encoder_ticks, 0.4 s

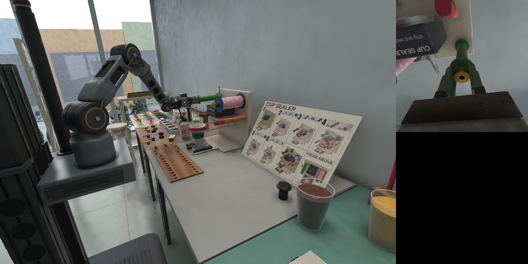R joints -37 42 102 45 -62 154, 617 277 275, 100 -2 0, 2 100 -3, 29. Torso joints 510. Base. Camera 151 -766 452, 39 87 -32, 90 -43 -7
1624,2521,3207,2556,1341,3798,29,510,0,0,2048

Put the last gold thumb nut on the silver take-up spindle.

1625,2525,3202,2554,1339,3977,44,510,0,0,2048
